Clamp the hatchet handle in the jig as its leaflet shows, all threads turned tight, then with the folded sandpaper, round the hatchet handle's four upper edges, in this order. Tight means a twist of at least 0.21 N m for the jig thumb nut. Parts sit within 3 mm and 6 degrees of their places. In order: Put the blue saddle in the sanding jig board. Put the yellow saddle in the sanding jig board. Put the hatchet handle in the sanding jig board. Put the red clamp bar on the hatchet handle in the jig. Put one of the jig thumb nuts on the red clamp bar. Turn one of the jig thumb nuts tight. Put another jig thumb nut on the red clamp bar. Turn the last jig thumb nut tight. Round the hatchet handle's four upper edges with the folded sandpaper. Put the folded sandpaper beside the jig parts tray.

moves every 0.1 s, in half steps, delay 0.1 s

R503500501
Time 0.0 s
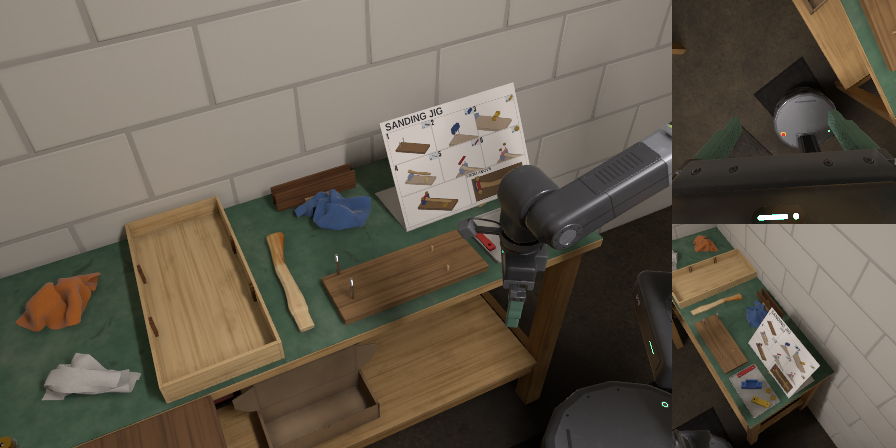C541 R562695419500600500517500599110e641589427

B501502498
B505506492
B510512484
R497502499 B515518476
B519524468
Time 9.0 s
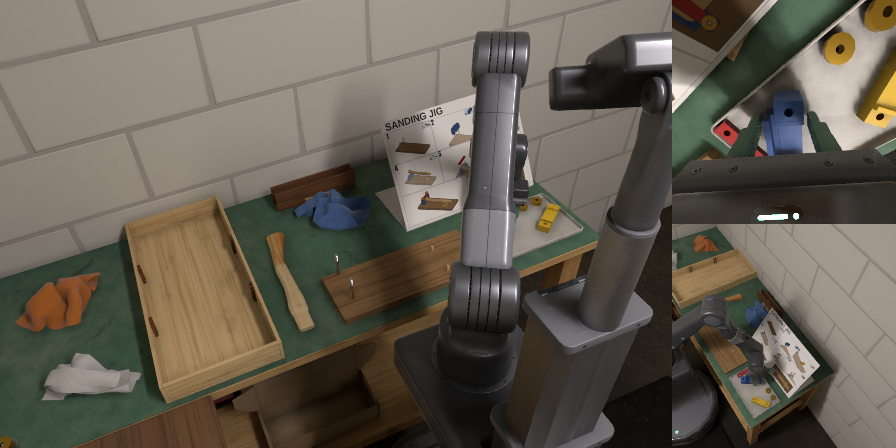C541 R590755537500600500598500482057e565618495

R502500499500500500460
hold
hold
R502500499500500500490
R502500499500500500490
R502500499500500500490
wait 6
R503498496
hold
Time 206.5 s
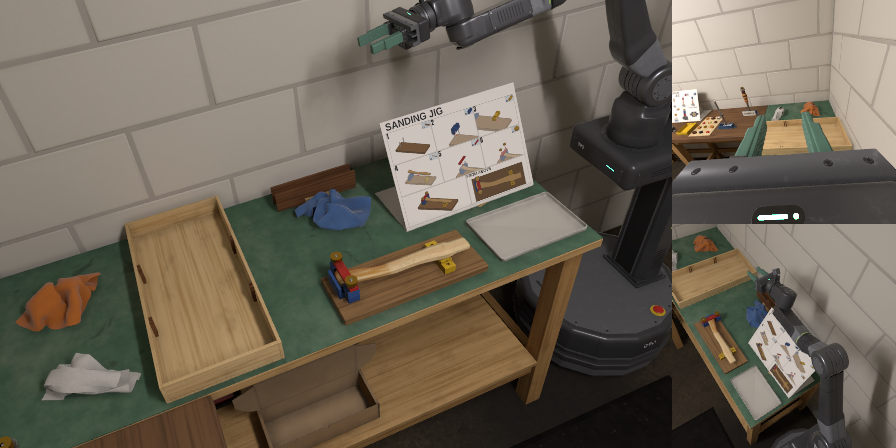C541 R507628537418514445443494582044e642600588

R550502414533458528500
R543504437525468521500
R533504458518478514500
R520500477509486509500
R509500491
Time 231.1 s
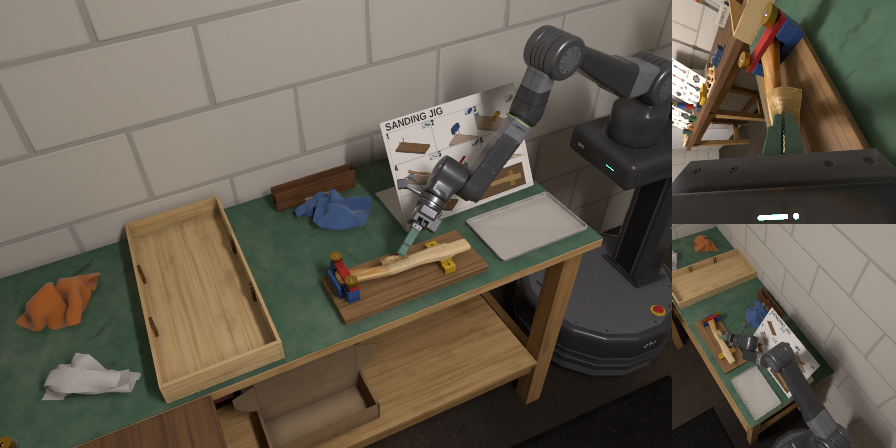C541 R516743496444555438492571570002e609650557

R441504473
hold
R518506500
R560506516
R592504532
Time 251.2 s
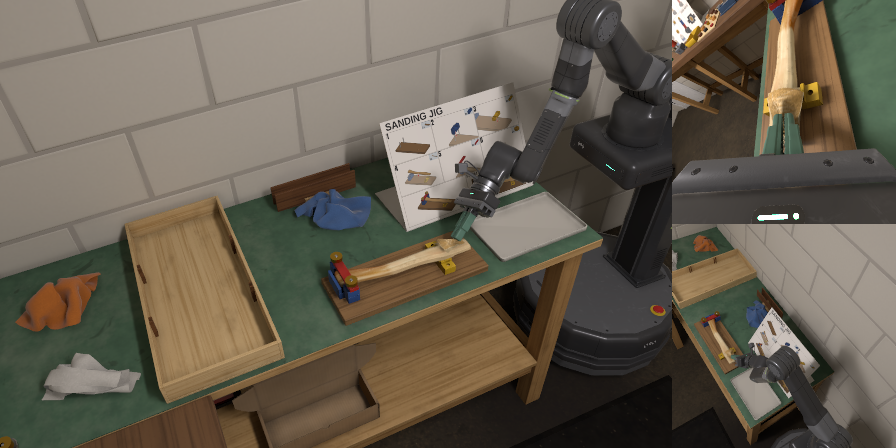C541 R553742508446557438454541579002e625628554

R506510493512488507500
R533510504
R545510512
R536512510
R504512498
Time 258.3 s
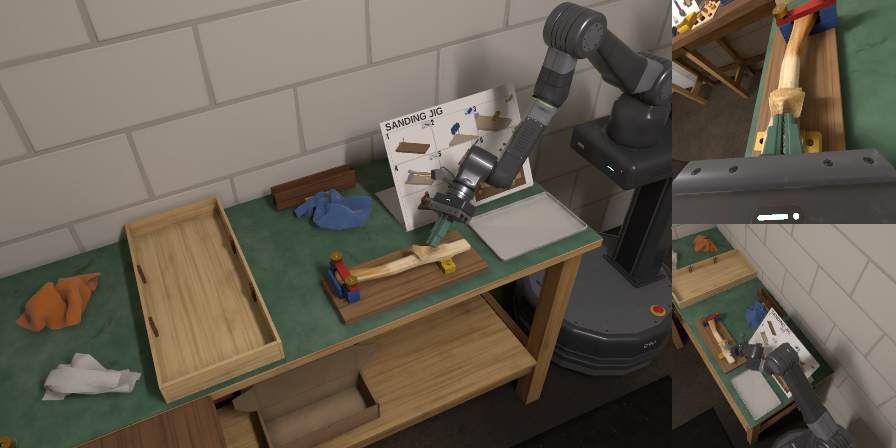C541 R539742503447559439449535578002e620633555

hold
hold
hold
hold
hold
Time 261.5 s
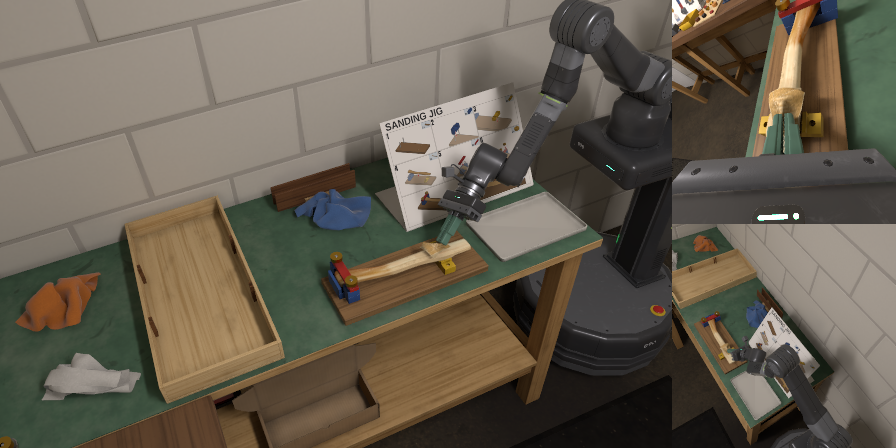C541 R544742505447559439449535578002e622631555

R459508484
R448508478
R438508472
R435508471
R435508471
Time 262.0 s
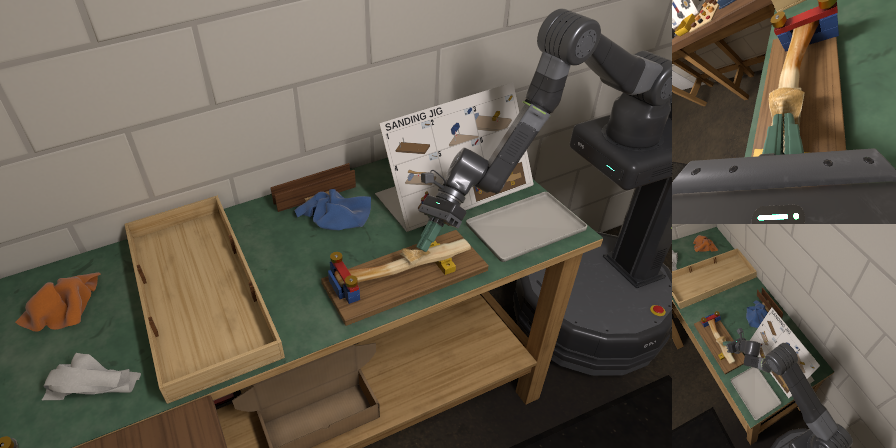C541 R529742499447559439449535579002e616638556

R434508469
R435506471
R437506470
R438506472
R442508476
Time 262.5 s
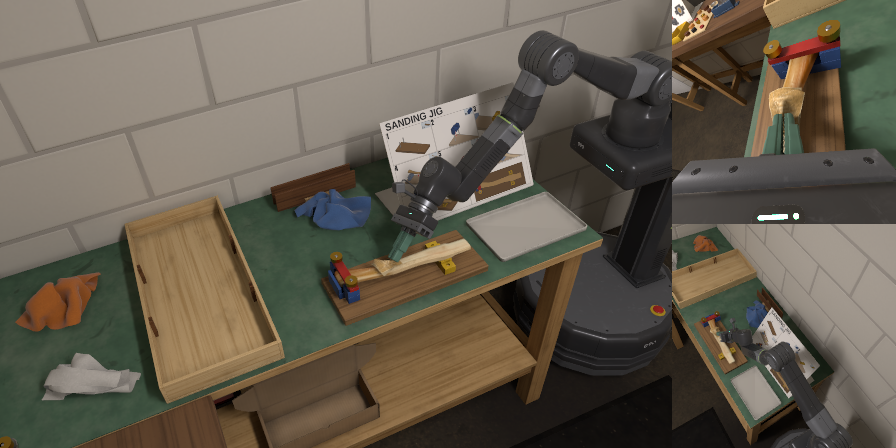C541 R511742492447559440449535579002e607652558

R462508485
R504508500
R548508513
R585506526
R607508538
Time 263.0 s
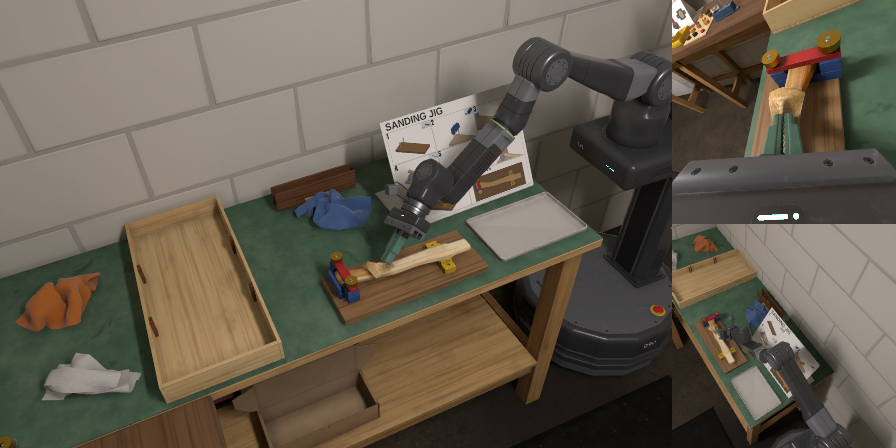C541 R515742493447558439449536578002e609649557

R611508543
R606510541
R596510534
R584510529
R573512523
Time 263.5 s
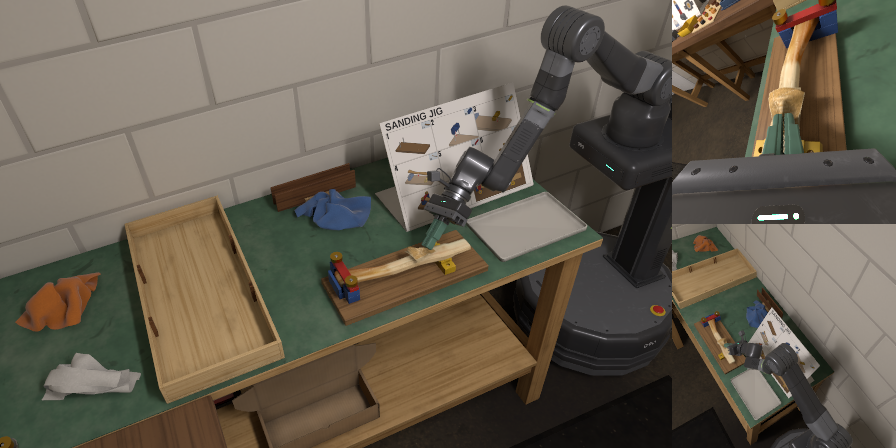C541 R540742503446558439449535578002e621632555

R551510514
R508510498
R469510486
R445510477
R432510473
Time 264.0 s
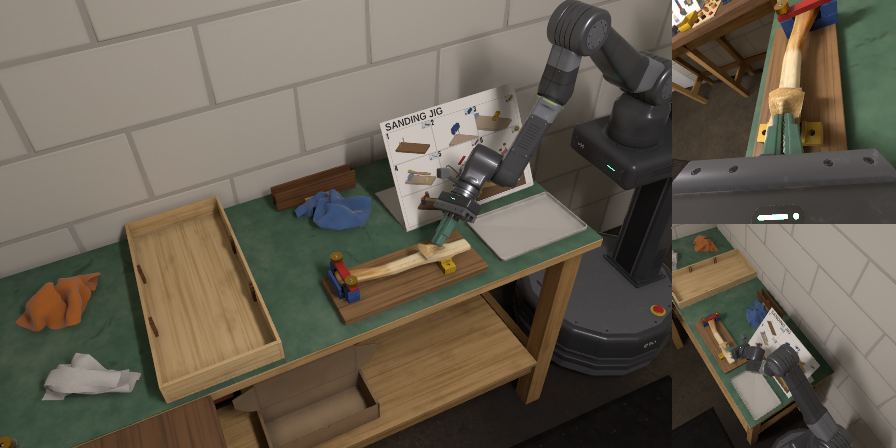C541 R539742503447559439449535578002e620633555

R430510469
R429510467
R431508466
R431508466
R430508469
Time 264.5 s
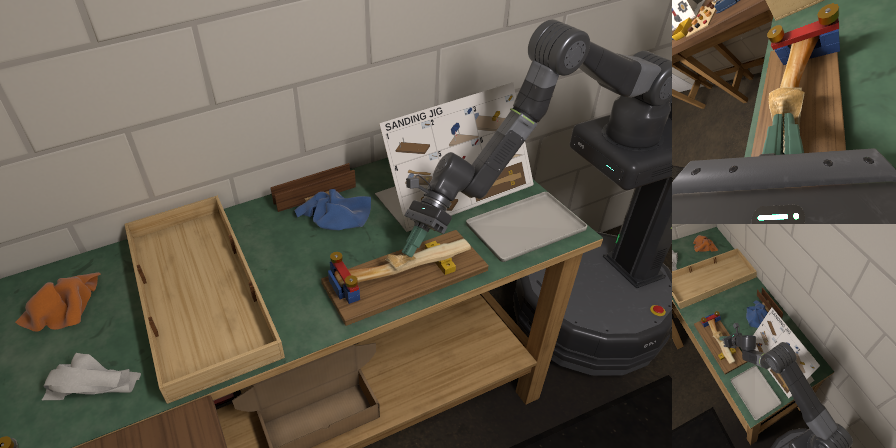C541 R520742495447559439449535579002e611645556

R433508470
R439508474
R458508482
R502508499
R547506511
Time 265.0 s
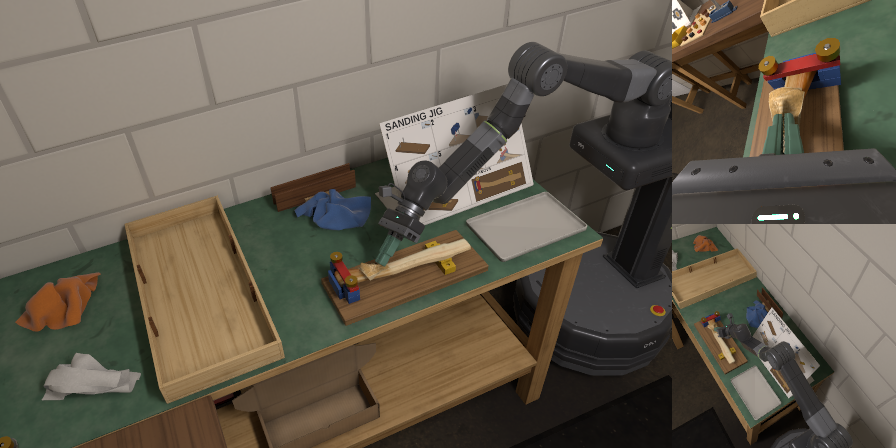C541 R507742490447559439449535578002e605656559

R585506526
R605508539
R609508544
R606510541
R596510534
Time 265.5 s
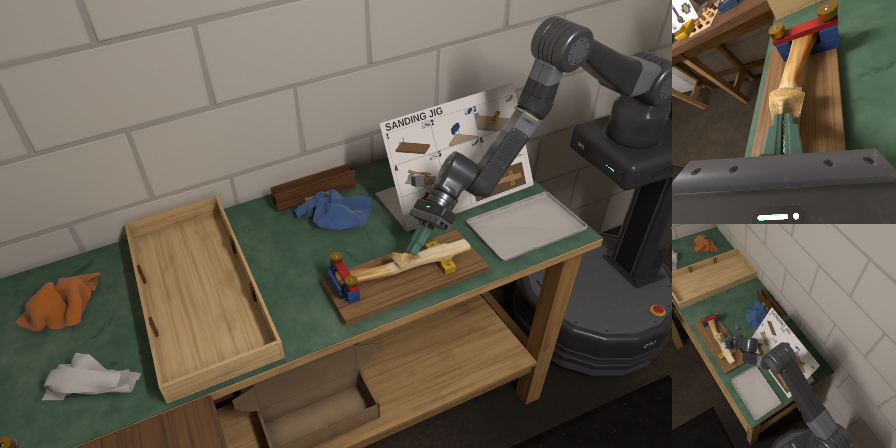C541 R531742500446558439449535578002e617637555

R586510528
R573510523
R551510514
R506510499
R469510486
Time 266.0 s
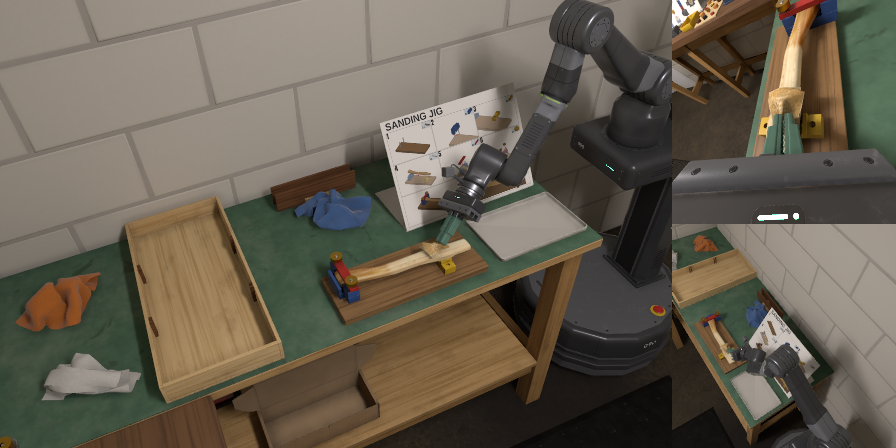C541 R545742505446558439449535578002e622630555

R445510477
R434510472
R430510469
R438510472
R465508483
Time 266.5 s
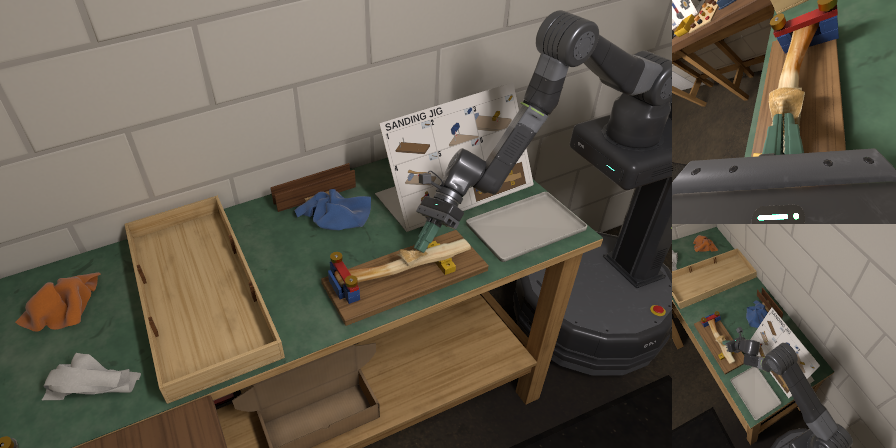C541 R528742499447559439449535579002e615639556

hold
R501508497
hold
R492508493
R466508480
R442508472
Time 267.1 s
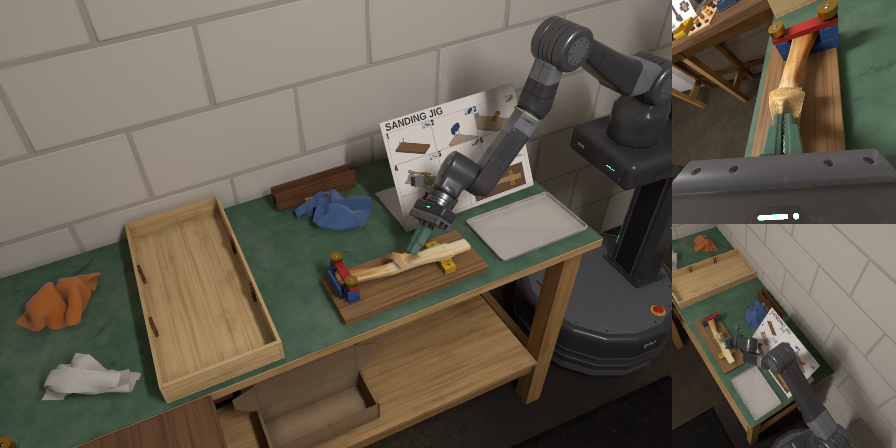C541 R525742497447559439449535578002e613643556

R434508467
R434508469
R440508475
R459508484
R504508498
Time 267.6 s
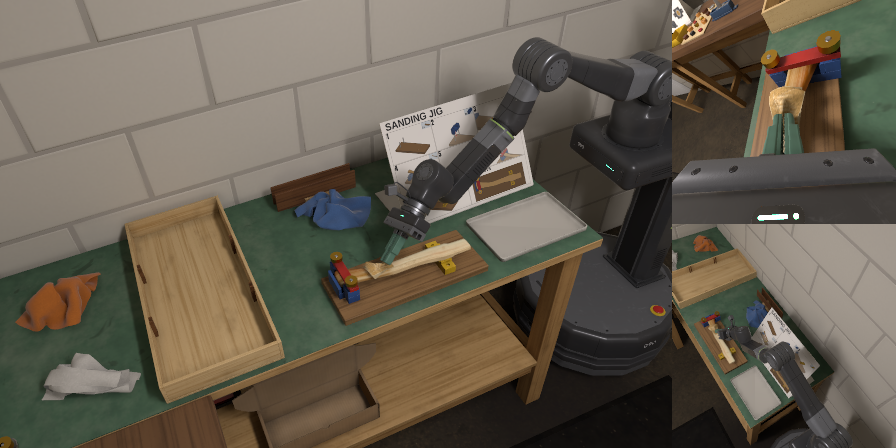C541 R507742490447559439449535579002e605656559

R547508511
R585508526
R607508538
R613508542
R607510540
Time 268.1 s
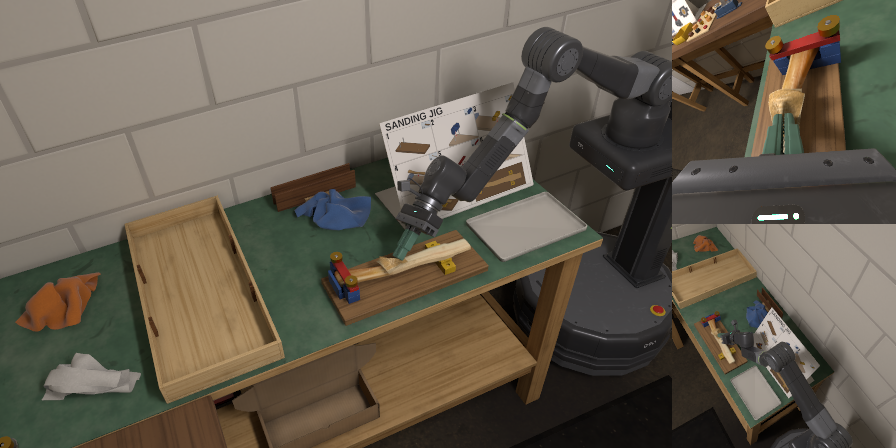C541 R524742496446558439449535578002e615640555

R596510534
R584512529
R573512523
R551510514
R508510498
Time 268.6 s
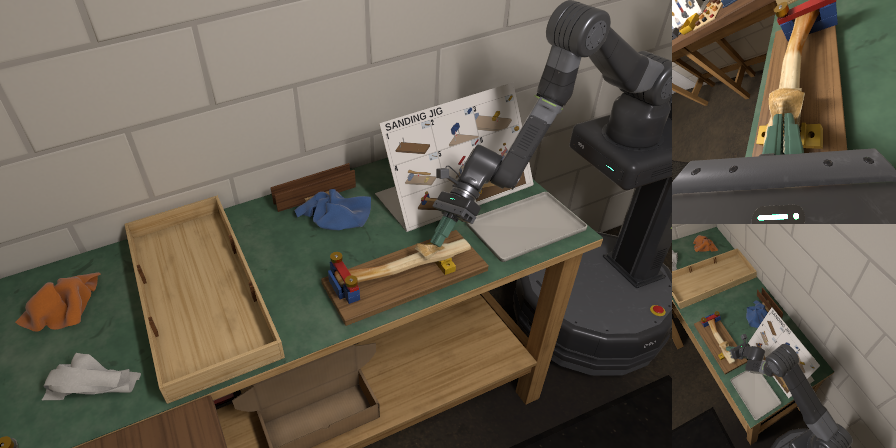C541 R544742505446558439449535578002e623630555

R471510485
R444510476
R431510471
R430510469
R430508469
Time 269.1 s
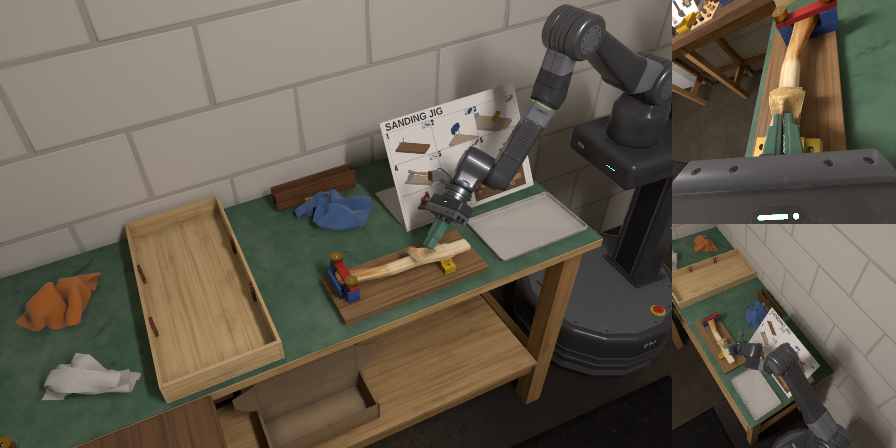C541 R533742501447559439449535579002e617637556

R431508466
R431508466
R432508468
R433506470
R437506474
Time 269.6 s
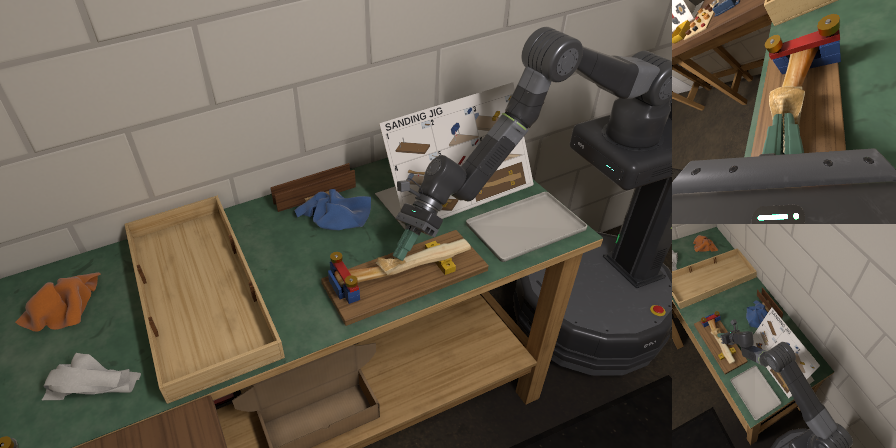C541 R514742492447559440449535579002e608651558

R456508481
R496508495
R529508504
R546508509
R538508511
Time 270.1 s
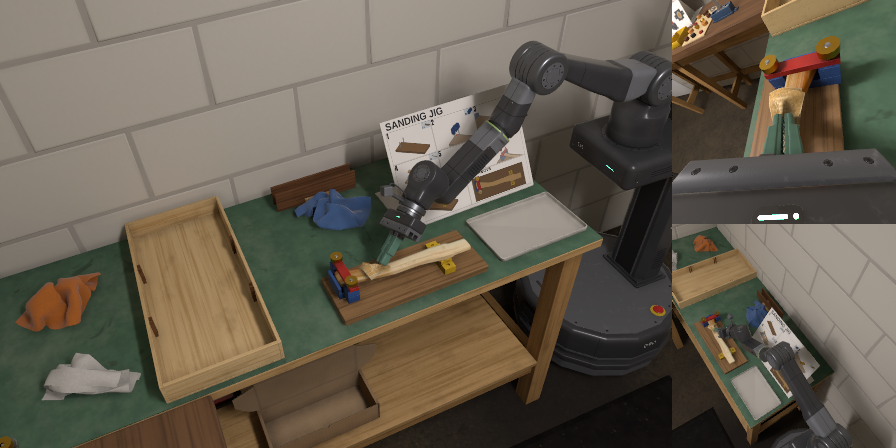C541 R510742491447558439449535578002e607652558

R509508500
R481510487
R465510483
R470510488
R501510497
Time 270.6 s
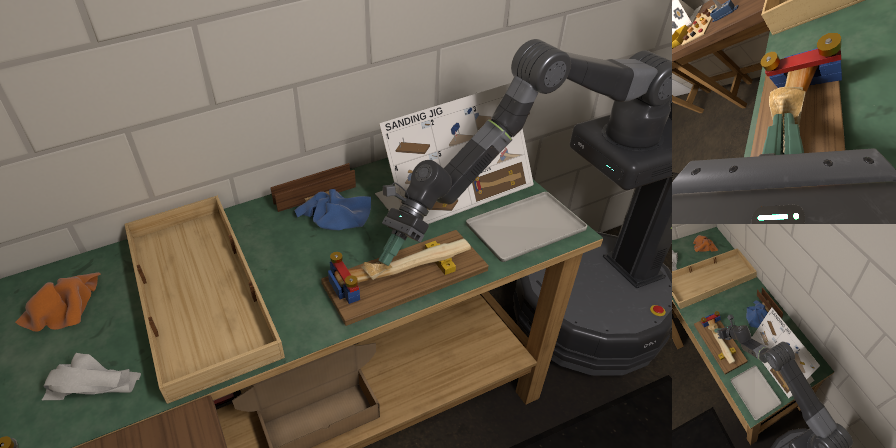C541 R507742490447559439449535579002e605657559

R533510504
R547510511
R540510510
R510510498
R481510489
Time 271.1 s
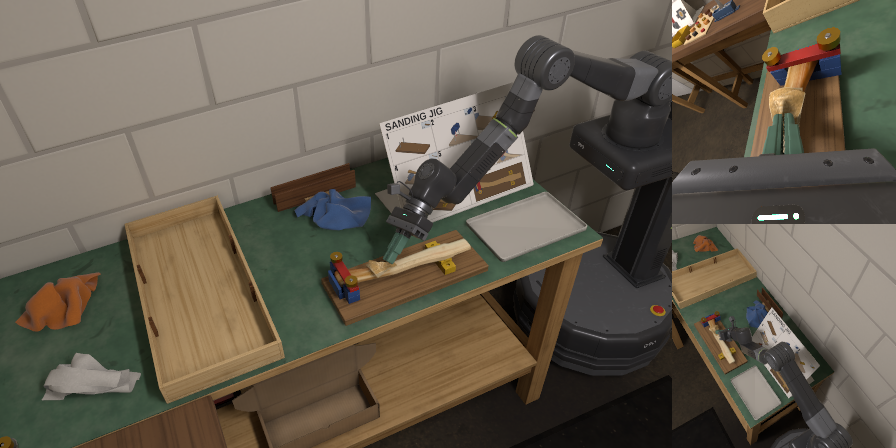C541 R512742492446558439449535579002e608652558

R465510483
R465510486
R481510492
hold
hold
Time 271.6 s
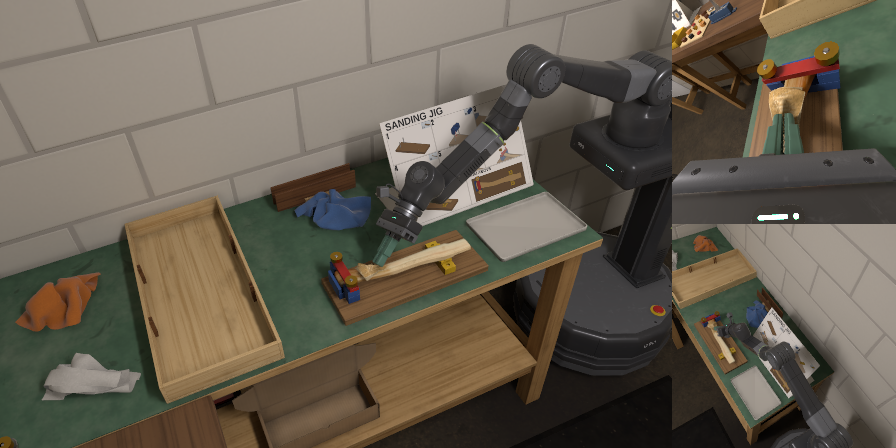C541 R505742490447559439449535579002e604658560

hold
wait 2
R505506496509500505500
R505502496517502512500
R505498496518504516500
R506496495518502516500
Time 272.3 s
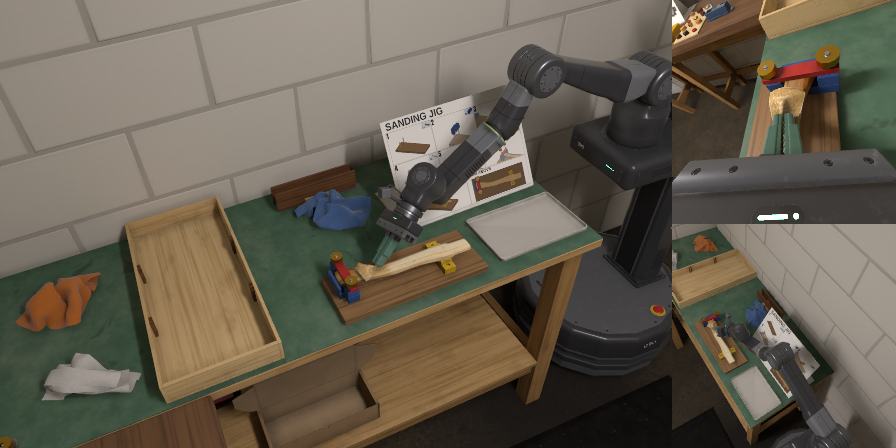C541 R505742489442560444448526582002e606656557

R506494495519502517500
R505492497521504517500
R505490497524504518500
R506490495527504520500
R507494492529504519500
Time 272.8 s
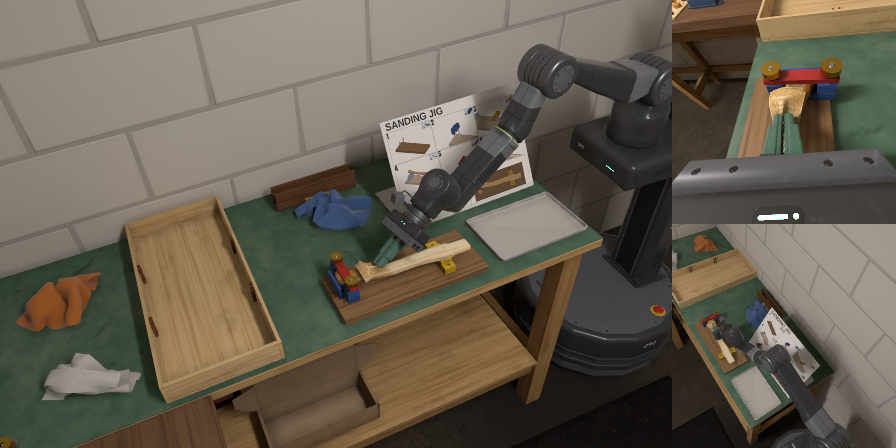C541 R506741488432560458448501586002e610654551

R509498491531504519500
R507500492532504516500
R509500491532506516500
R509500491532506516500
R506500493533506513500
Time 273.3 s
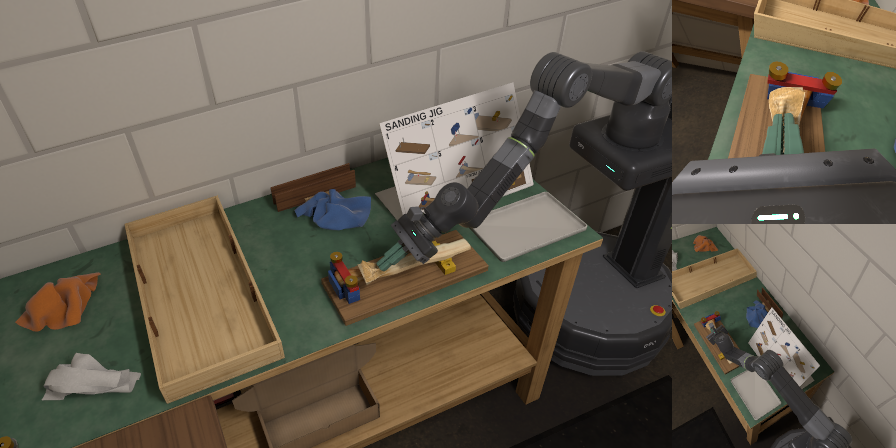C541 R507741485421557478454468583002e615657542

R504504494532506511500
R506506493532508511500
R505506496532510511500
R504506498533510509500
R501508502532512507500
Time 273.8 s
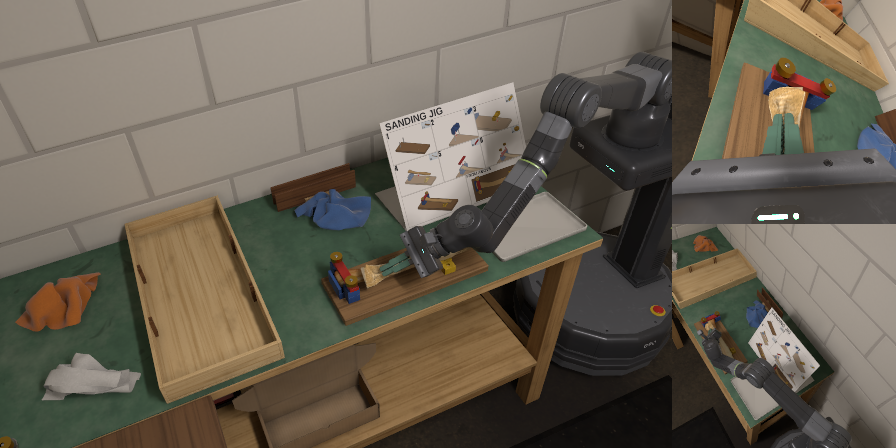C541 R508742483415552501464440571002e619668532

R500508504529514506500
R502506504518508505500
hold
hold
hold
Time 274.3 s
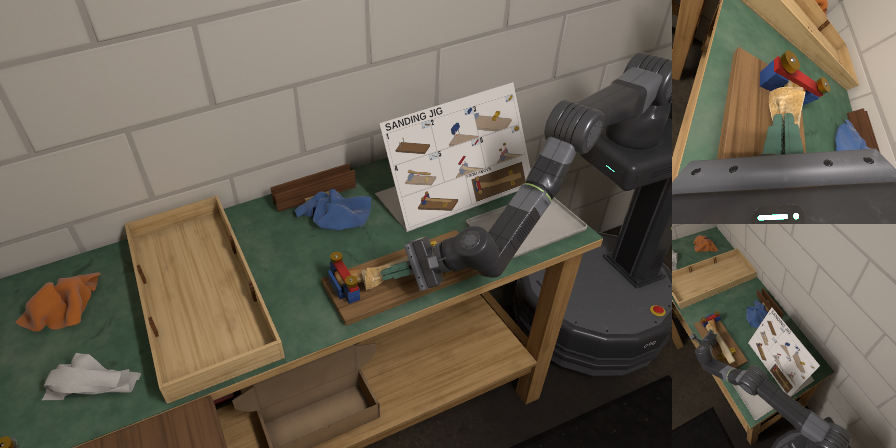C541 R508744483413547515471427562002e621677529

hold
R506498508
R521494517
R533492524
R540496528
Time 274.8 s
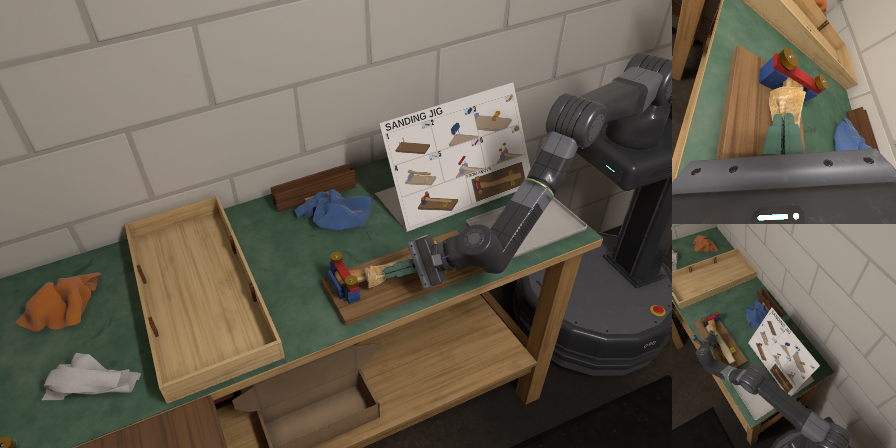C541 R512743485413547515471427562002e621670530

R529500519
R501502506
R473504495502502499500
R458502491
R466502494
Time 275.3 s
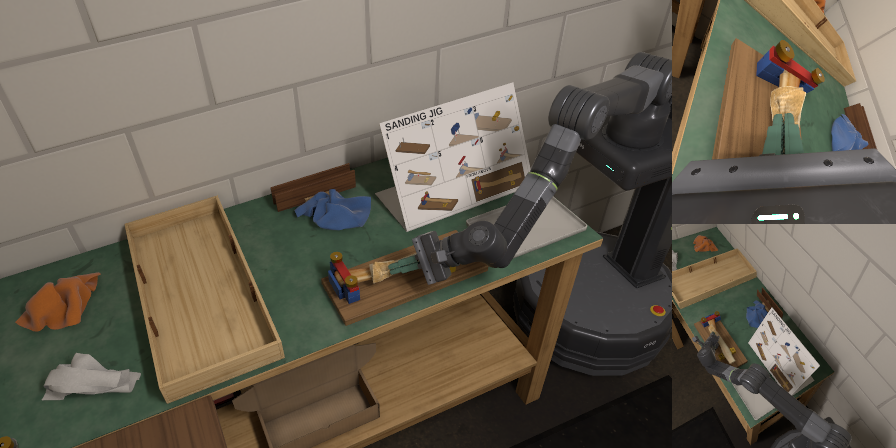C541 R511743485413547516471427562002e621672529

R498502505
R529500515
R543502520
R533504518
R501502506
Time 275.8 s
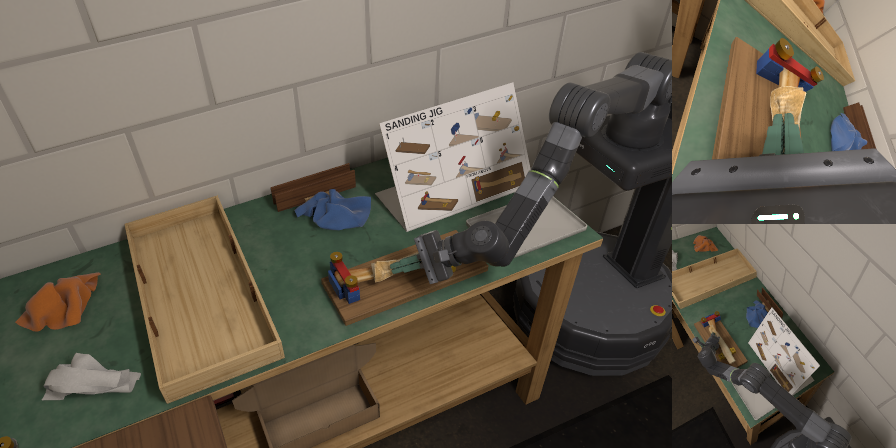C541 R516743487413547515472427562002e622666530

R471502496
R458502491
R469502495
R505502506
R547500520
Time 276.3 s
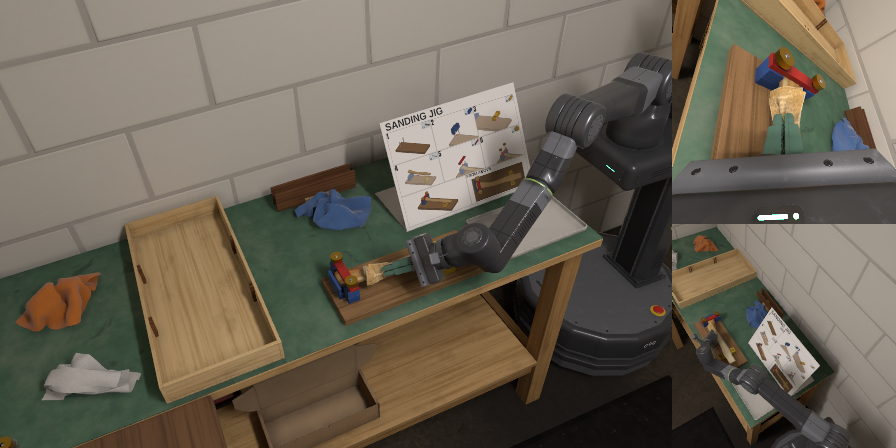C541 R510743485413547516472427562002e621672529

R582502537
R597502547
R603502549
R602502542
R593504538
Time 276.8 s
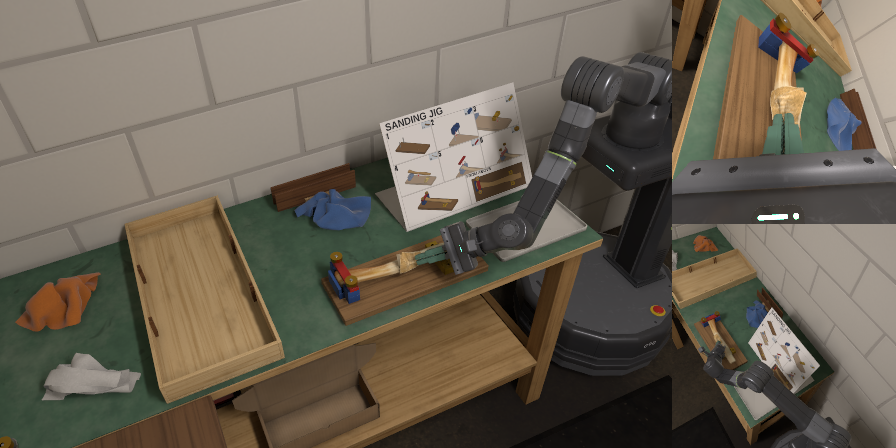C541 R535742494413546515472427562002e628649532

R582504532
R566506531
R542506524
R502506508
R465506492
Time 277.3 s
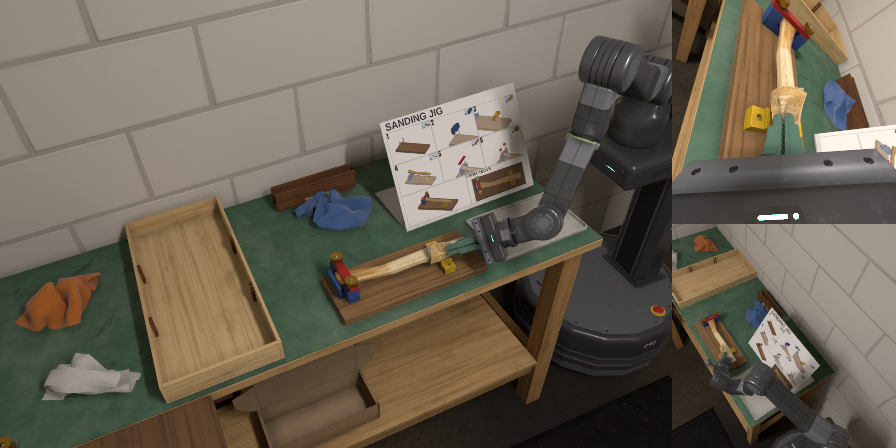C541 R548742499413547515471427562002e633642532

R438504485
R425502482
R424500480
R427498477
R428498474
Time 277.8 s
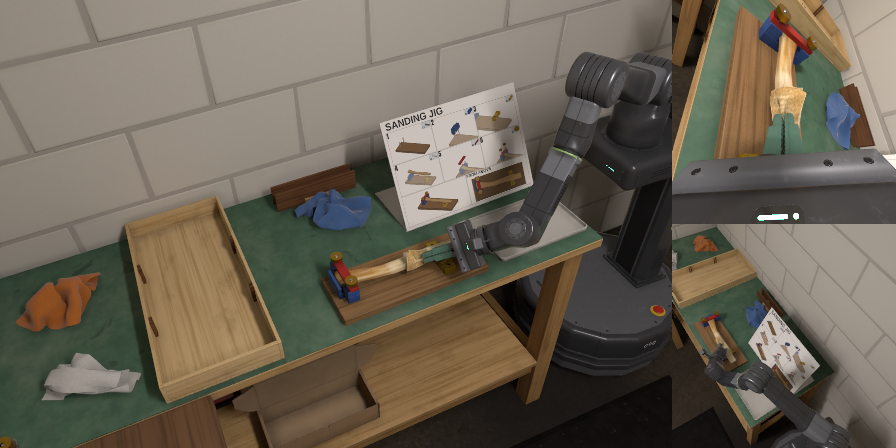C541 R530743493413547516471427562002e627653531

R430498473
R432498473
R433500474
R437500479
R456498487
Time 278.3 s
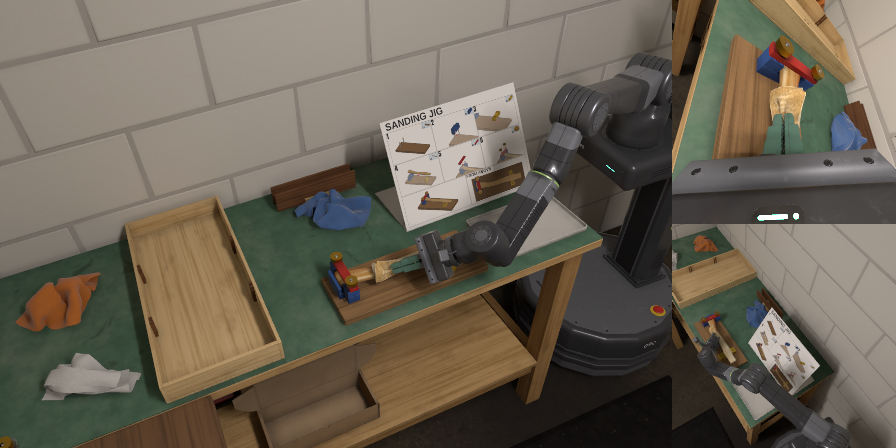C541 R511743485413547516471427562002e621671529

R502500504
R545498521
R580498538
R597500545
R604500546
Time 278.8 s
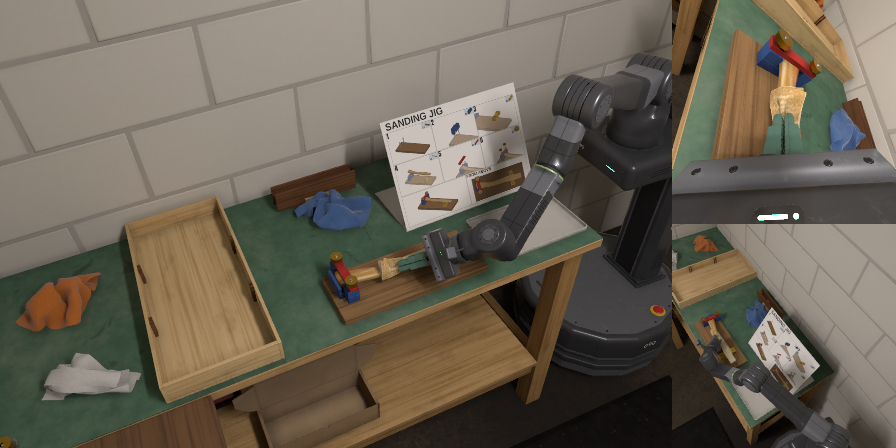C541 R524743491413546515472427562002e624657531

R602502542
R592504536
R581506530
R565506529
R542506524
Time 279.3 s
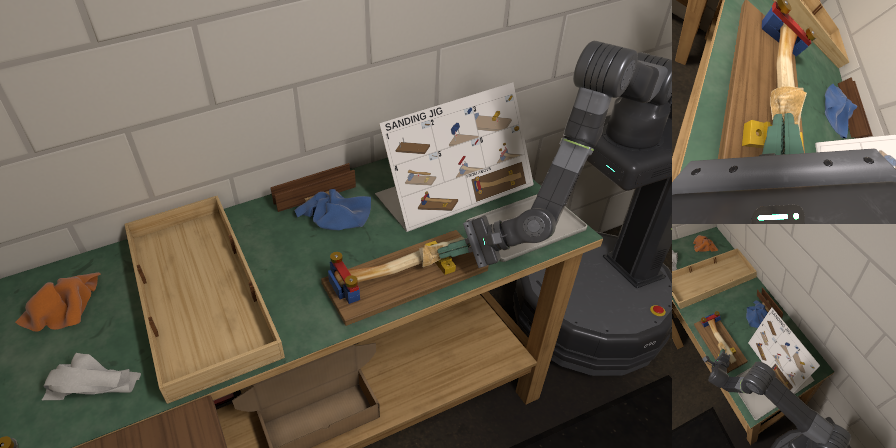C541 R547743498412546515472427562002e632643532

R502506510
R463504493
R436504486
R425502482
R427500481
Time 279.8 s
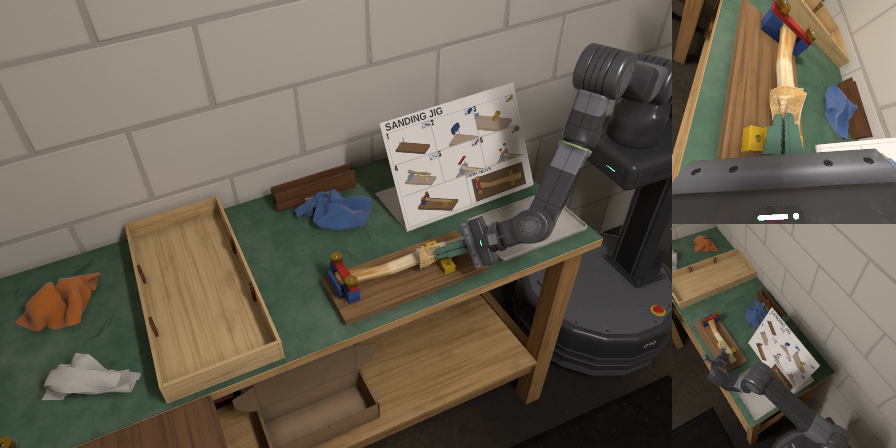C541 R538743496413547516471427562002e629648532

R427498477
R428498474
R430498473
R430500473
R432500473
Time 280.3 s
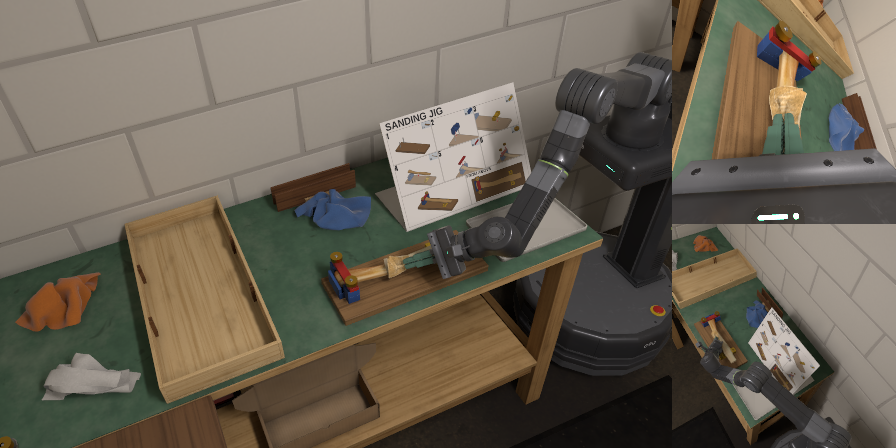C541 R518743488413547516471427562002e623663530

R437500479
R447498487
R471500496
hold
hold
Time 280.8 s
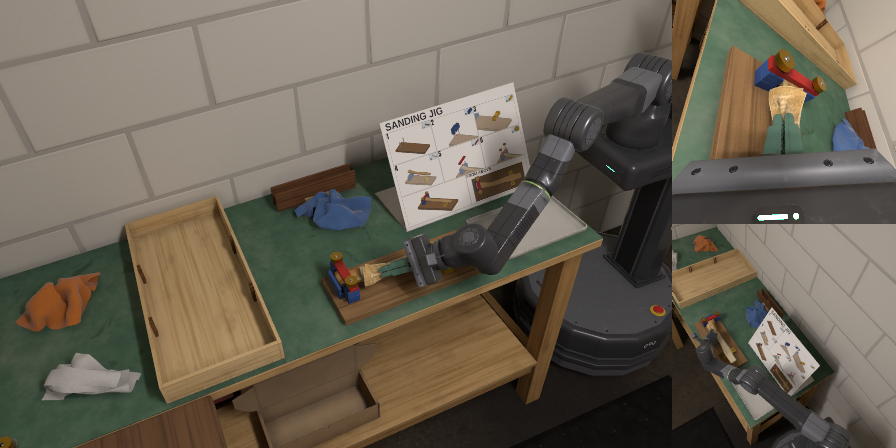C541 R508743484413547516471427562002e620676529

hold
R518500509
R542500518
R570500531
R591502543
R602502547
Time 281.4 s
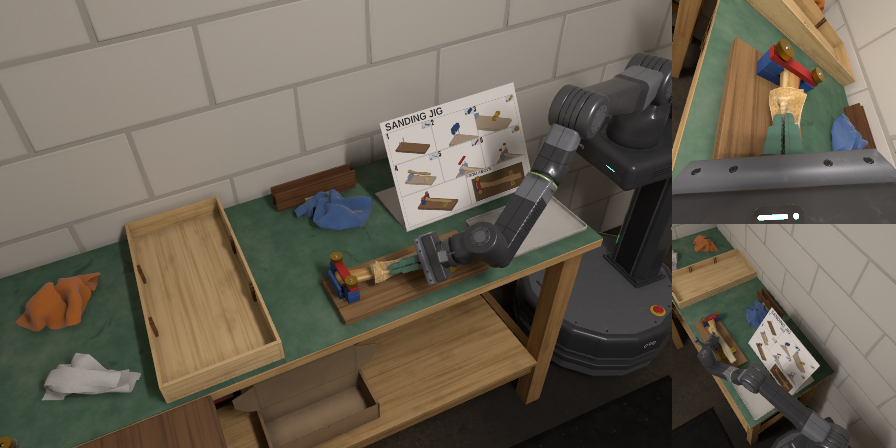C541 R518743488413546515472427562002e624660531

R605502545
R598504540
R589504533
R574506531
R560506529
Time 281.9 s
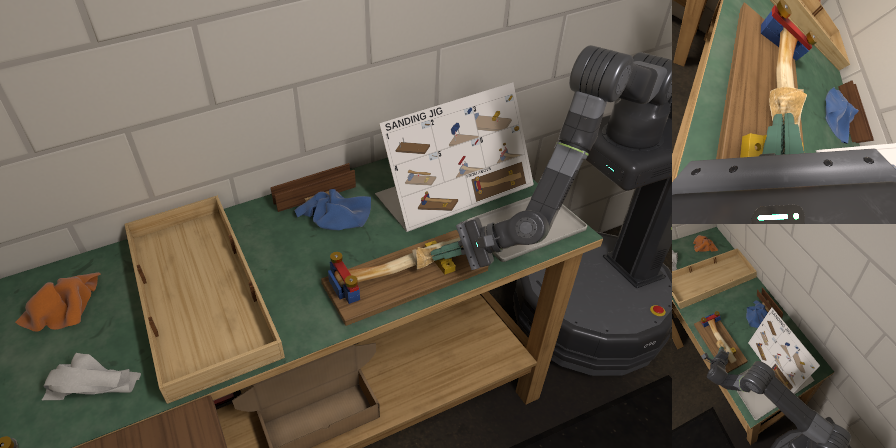C541 R543743497413546515472427562002e632644532

R524506518
R483506501
R448504489
R429504485
R425500482
